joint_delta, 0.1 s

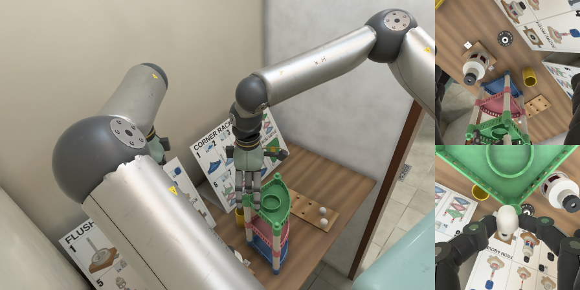R joints 120 9 -112 93 -71 28 36, 522 -8 307, 0 0 -100, -73 68 0, 17, tips 0 -18 144, 23 78 145, 0 16 145, -23 78 145. L joints 131 15 -139 74 -67 47 -71, 633 205 376, -1 0 -100, 85 -52 -1, 126, tips 0 76 145, 23 -74 147, 0 -74 147, -23 -74 147. Torso joints 798. Base. Camera 80 309 916, 68 -36 -64, -55 -83 -12

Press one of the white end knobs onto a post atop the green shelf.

R491476501473502499500486t500526487i500501500m500462478r500501500 L500500501501500500501500 B500500500
